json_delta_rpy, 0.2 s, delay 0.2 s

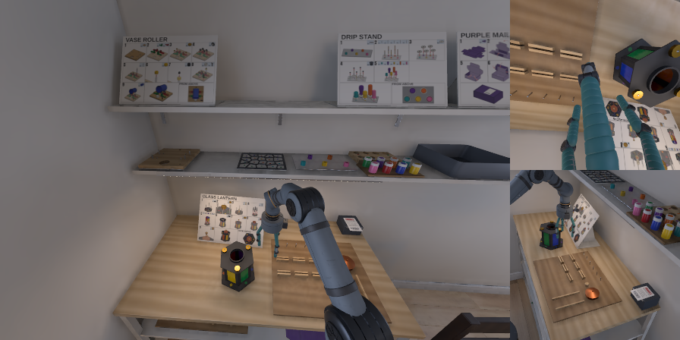R 618 125 174, 0 0 -100, -80 60 1, 98. Base. Camera 31 173 914, 88 5 -47, 5 -100 0

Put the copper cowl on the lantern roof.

{"arm": {"position": {"x": 2.7, "y": -45.1, "z": -8.9}, "rotation": {"roll": 0.0, "pitch": -0.1, "yaw": -1.7}}}
